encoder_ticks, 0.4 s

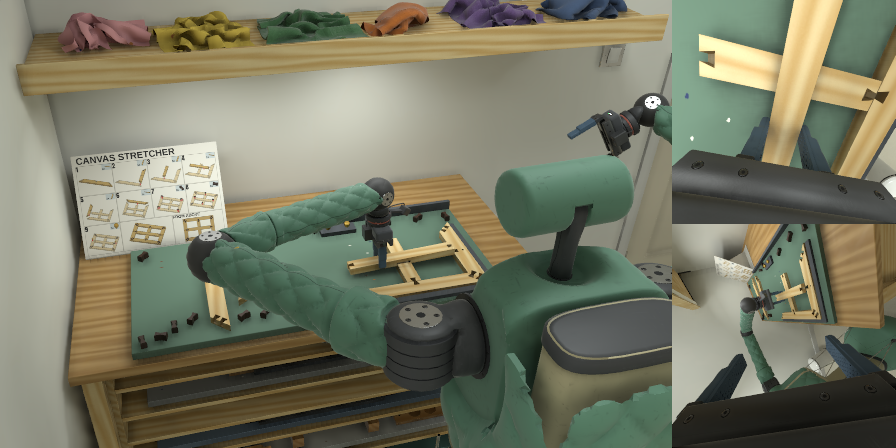R joints 82 83 -65 109 -34 75 -146, 631 -420 360, 3 86 -50, -10 -50 -86, 110. L joints 84 41 -89 111 89 -87 -21, 703 102 54, -6 -5 -100, -100 1 6, 39. Torso joints 579. Base. Camera -743 615 1168, 81 -22 -55, -25 -97 0
2982,2995,1304,3290,1664,2900,383,110,3004,2516,1031,3309,3055,1060,1809,39,579,0,0,2048

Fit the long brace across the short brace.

2981,2996,1302,3290,1664,2899,380,110,3005,2519,1020,3327,3017,1081,1826,28,581,0,0,2048
